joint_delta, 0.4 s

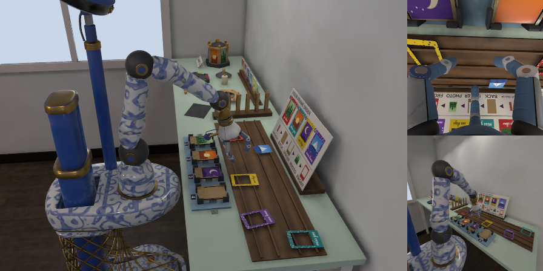R joints 9 3 19 124 -4 36 -49, 471 73 69, 29 1 -96, 45 88 14, 75, tips 0 -46 146, 40 23 146, -39 23 146. Torso joints 440. Base. Camera 206 -1128 895, 9 85 -52, 99 -11 0

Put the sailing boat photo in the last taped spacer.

R419635505345364487665501t500500500i500500500m500500500 B500500500
